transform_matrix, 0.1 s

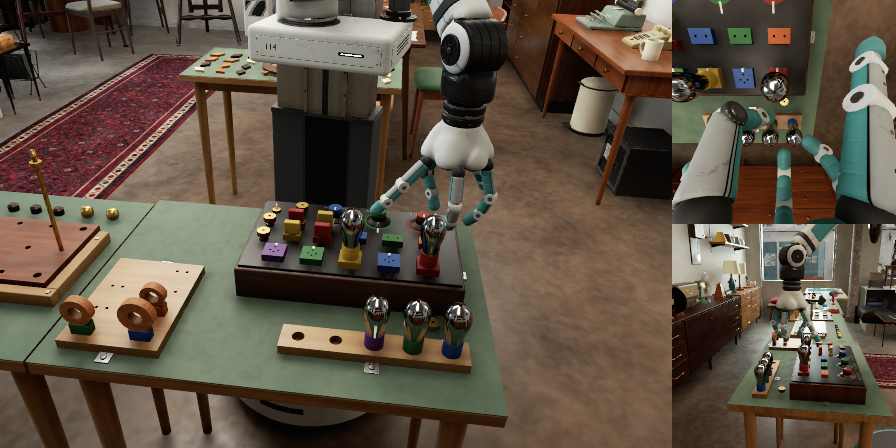R 525 398 219, 1 0 -100, 69 72 1, 47, tips 0 -31 146, 106 -34 135, 19 26 147, -18 26 146, -112 -36 130. Base. Camera 1265 424 633, -82 -23 -53, -29 96 3
matrix: -0.721 0.693 0.012 0.525 0.693 0.721 0.004 0.398 -0.006 0.011 -1.000 0.219; gripper: 0.047; thumb: 0.000 -0.031 0.146; index: 0.106 -0.034 0.135; middle: 0.019 0.026 0.147; ring: -0.018 0.026 0.146; little: -0.112 -0.036 0.130
base: 0.000 0.000 0.000

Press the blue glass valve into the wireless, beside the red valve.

matrix: -0.854 0.520 0.010 0.539 0.521 0.854 0.006 0.404 -0.005 0.010 -1.000 0.215; index: 0.110 -0.035 0.131; middle: 0.018 0.025 0.147; ring: -0.018 0.025 0.146; little: -0.112 -0.037 0.130
